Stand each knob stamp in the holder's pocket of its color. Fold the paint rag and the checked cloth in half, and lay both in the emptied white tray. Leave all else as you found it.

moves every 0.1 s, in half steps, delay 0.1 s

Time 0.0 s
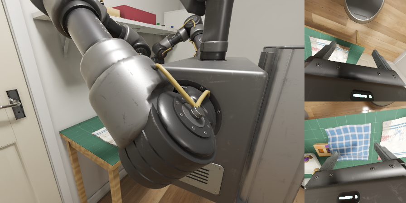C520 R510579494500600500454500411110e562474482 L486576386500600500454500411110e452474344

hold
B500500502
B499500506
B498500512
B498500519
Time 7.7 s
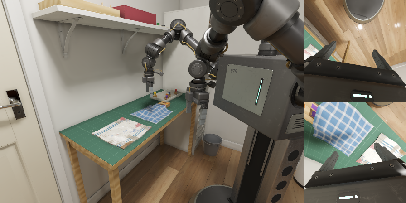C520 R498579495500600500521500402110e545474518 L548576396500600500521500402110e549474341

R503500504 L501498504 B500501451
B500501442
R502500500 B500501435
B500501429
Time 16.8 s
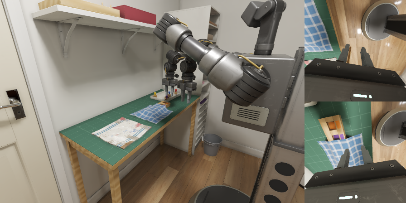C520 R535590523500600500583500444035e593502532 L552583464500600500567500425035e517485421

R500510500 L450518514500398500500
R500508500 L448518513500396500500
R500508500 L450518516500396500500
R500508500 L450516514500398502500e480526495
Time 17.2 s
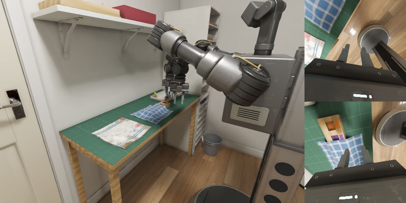C520 R535592523500600500583500444035e593504533 L542586467501600500600499491035e511492420

R500510500 L450518514500396502500e482526496
R500510500 L450516514500396502500
R500510500 L450518516500396500500
R500508500 L450516516502396500500
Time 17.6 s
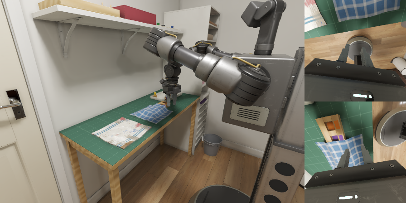C520 R535594523500600500583500444035e593505533 L532590470500600500579500561035e507498419

R500508498 L450518514500396500500e492512497
R502508498 L450516514500396502500e496510499
R502510500 L450516514500396502500e494518501
R502510500 L450518514500396500500e492522501
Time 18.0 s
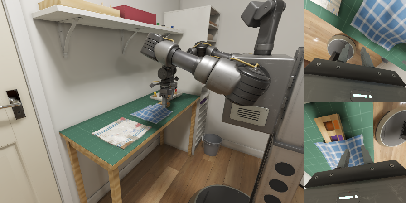C520 R535596522500600500583500444035e592506533 L521594473500600500517500598035e504503418

R500510500 L448518513500396500500e496518503
R500508500 L452516514500402502500e496522503
R500506500 L458514513500410502500e497524506
R500506500 L466512510500426500500e499514504
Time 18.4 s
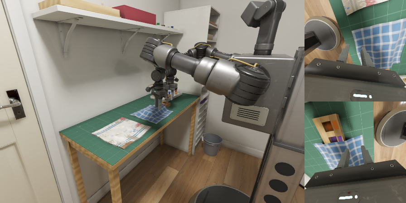C520 R535598523500600500583500444035e592507533 L511597476500600500447501585035e503507419

R500506500 L475508507500446500500e503502504
L485504504502470502500
hold
L500500500500500500500
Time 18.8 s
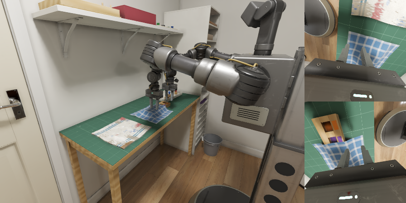C520 R535599523500600500583500444035e592508533 L505599478500600500417500556035e503509420

hold
hold
R502520496 L502520496
R505542493 L505542491
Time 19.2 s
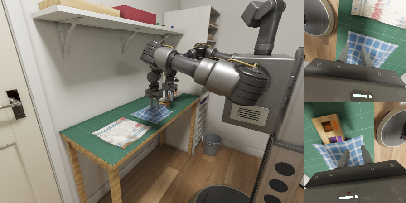C520 R535599523500600500583500444035e592508533 L505599478500600500417500556035e503509420

R506566489 L508566487
R506574489 L506576489
R505572491e488542498 L505574493
R503560494 L502560496
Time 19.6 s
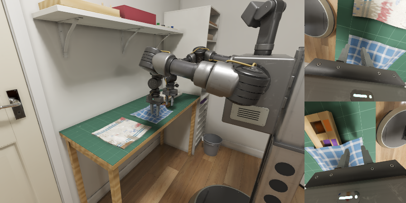C520 R536611521500600500583500444035e591516534 L506611476500600500417500556035e501517420

R500542498500500500500 L502540498
R500526498 L500526498
R500518500 L500520500
R500516500 L500516500
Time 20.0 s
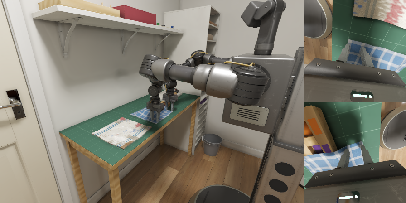C520 R537621520500600500583500444035e589522534 L506621475500600500417500556035e501524421

L500510500
R502506500
L502506500500498500500
hold
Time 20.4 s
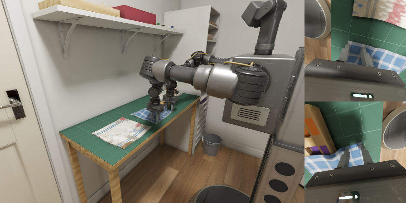C520 R537622520500600500583500444035e589523534 L506622475500600500417500556035e501525421

L500506500500500500500
R500504500500500498490 L500506500500500500490
R500504500500500498490 L500504500500500500490
R500504500500500500490 L500502500500500500490
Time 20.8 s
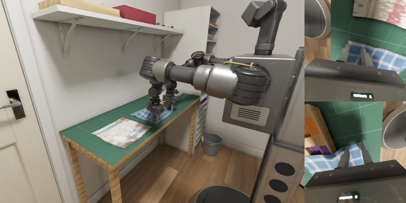C520 R537622520500600500583500444035e589523534 L506622475500600500417500556035e501525421

R502504500500500500490 L500504500500500500490
R502504500498500500490 L500504500500500500490
R500504500498500498490 L500504500500500500491
R500502500500500498492 L498502500500500500492
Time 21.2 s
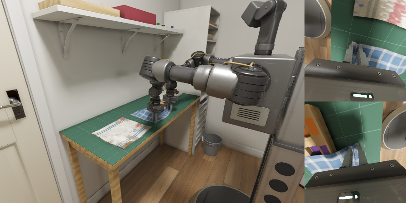C520 R537622520500600500583500444015e589523534 L507622475500600500417500556016e501525421

R500502500500500500493 L498502500500500500494
R502502500500500500495
hold
R500500502 L500500500
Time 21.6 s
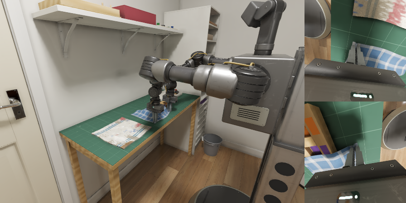C520 R537622520500600500583500444002e589523534 L506622475500600500417499556003e501525421

R496486503502502502500 L496486503502500502500
R489470509503502504500 L489470507503500504500
R485452510503500506500 L485452510505500507500
R480442512505498509500 L480442512505500509500e503452494
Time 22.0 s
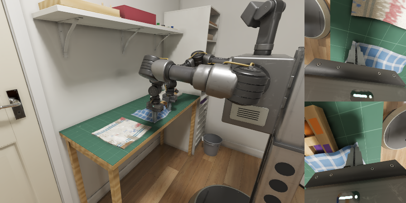C520 R536620521499600501583502444002e589521534 L505620476498600501417498556003e501523420

R478430515509500511500 L478430515507500511500
R473420519512500516500 L473418519510500515500
R471414518512500518500e516440498 L471414518512500518500
R471412518512500518500 L471412518512500518500
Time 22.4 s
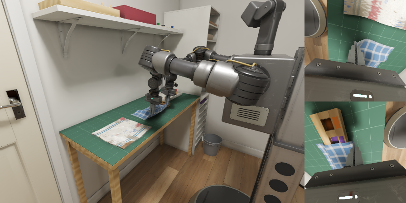C520 R531606524491599507582512444002e592512534 L501606479490599507418488555003e501513418

R471410518512500518500 L473410519512500518500
R471408518512500518500 L473408519512500518500
R474408517514500520500 L476408517512500520500e514438482
R476406515513500522500 L476406515513500522500e516438482
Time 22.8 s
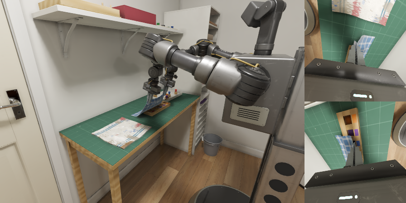C520 R525587528478596515580526446002e596501534 L495587483478596515420473554003e503501415

R480406514515500522500 L478406513515500522500e516442482
R478406511515498522500 L480406512516498520500e517446480
R469410508514494520500 L479410505514494520500
R457418505512490518500 L478418497512490520500
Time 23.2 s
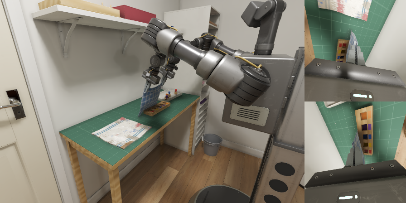C520 R520567531464590525575544450002e601490533 L490567486463590525425456550003e506489411

R444436497510484515500e496476481 L475436489508482517500e525454491
R431454489506476513500e484488480 L475454479506476513500e531454496
R423472484503470508500 L476472471503472506500e532460500
R422484482501468506500 L476482465501470504500e528470502
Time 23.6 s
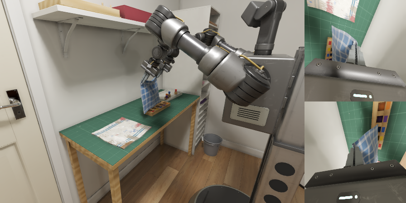C520 R509553530451584526574555462002e601485529 L485553484450583525426444538003e511479409

R420490480501468504500 L478488465501468504500e524480505
R420490478501468504500 L479488463501468504500e523482507
R420486478501468504500 L477488463500468502500e523482509
R422488478501468504500 L479486463500468502500e521486509
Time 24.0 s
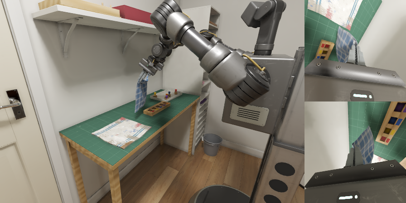C520 R493550526445582514580557480002e593488524 L481550477443581515422441520003e516474409

R422488478501468504500 L481488463500468502500e523488511
R428490481499472504500 L480490465499470504500e523488509
R442490484499476504500 L484490472499476504500e519492509
R459494489499484504500 L489494478500482502500e509498507
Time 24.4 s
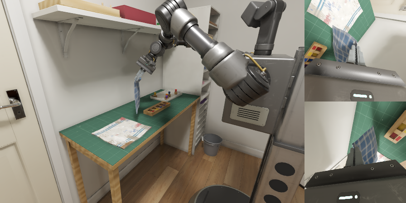C520 R477548522441581502581559498002e581493513 L476548469440580502420440502003e521471411

R479496493500492502500 L495496489
R492496497500496502500 L501498496500496500500
hold
hold
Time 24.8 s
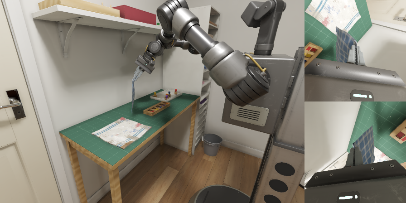C520 R471547520440580497580560504002e576497508 L475547466440580497421439495003e522471412

hold
hold
B500500498
R500500500 L500498500 B502500491
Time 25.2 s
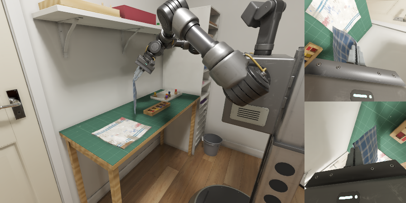C520 R471547521440580496580560505002e576497508 L475547466440580496421439495003e522471412

B505500479
R501502504 L501500504 B508500465
B511500453
R503502506 B513499443
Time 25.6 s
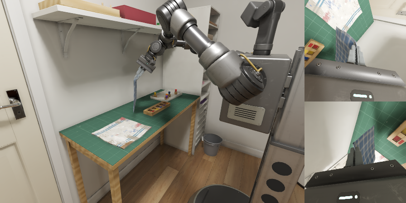C520 R476547530440580500580560500002e581497512 L477547475439580500420439499003e521471419

R503498504 L501498504 B515499435
L502498502 B516499428
R504498501 B517499424
R502500500500502500500 L502500500 B518499421
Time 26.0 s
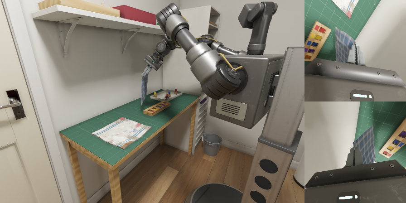C520 R498547560441580511578560486002e598497523 L489547507440580511422439514003e522471443

B518499422
L502500500 B517499423
B516499427
B515499433
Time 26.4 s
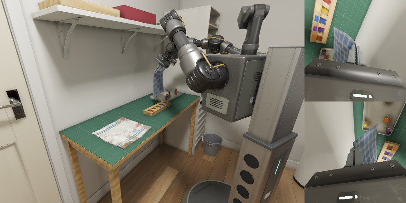C520 R532547591445580524573560467002e620497532 L511547541445580524427440532003e529471471

B514499442
B511499452
L496498498 B508499463
R497498496 L497498496 B505499476
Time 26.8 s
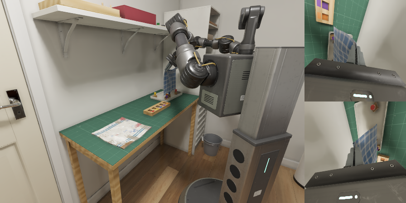C520 R563547609450580534566560455002e639497535 L533547563449580533434439544003e538471491

R497498496 L497498494 B503500489
R492498497 L495500495
hold
hold
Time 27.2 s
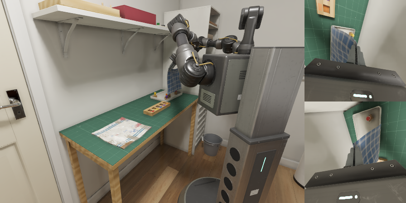C520 R571547612452580536564560452002e644497535 L539547568451579536436439547003e541471496

hold
L504498501
hold
hold
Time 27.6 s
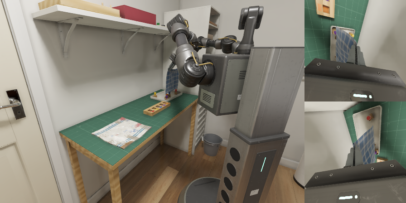C520 R570547612452580536564560452002e643497535 L539547568451580536436439547003e540471496

hold
hold
hold
hold
